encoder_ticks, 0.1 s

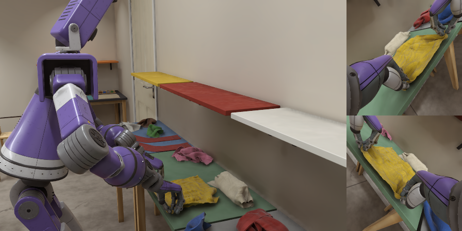R joints 16 70 -47 120 0 -31 59, 348 -249 24, 13 1 -99, 92 36 12, 0, tips 15 41 122, 20 55 124, 4 55 124, -13 52 121. L joints 36 25 -68 114 -6 -70 51, 354 -25 25, 9 -1 -100, -91 40 -8, 0, tips 15 -38 125, 22 -50 125, 4 -47 126, -12 -47 122. Torso joints 490. Base. Camera 17 -1287 605, 31 93 -22, 95 -32 -2
2228,2844,1514,3409,2045,1692,2721,0,15,41,122,20,55,124,4,55,124,-13,52,121,2455,2334,1276,3346,1974,1254,2628,0,15,-38,125,22,-50,125,4,-47,126,-12,-47,122,490,0,0,2048

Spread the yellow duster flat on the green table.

2251,2852,1489,3412,2096,1685,2691,0,16,43,121,21,53,123,4,55,124,-13,52,121,2461,2336,1277,3343,2013,1250,2612,0,16,-52,121,21,-42,123,4,-44,124,-12,-48,122,490,0,0,2048
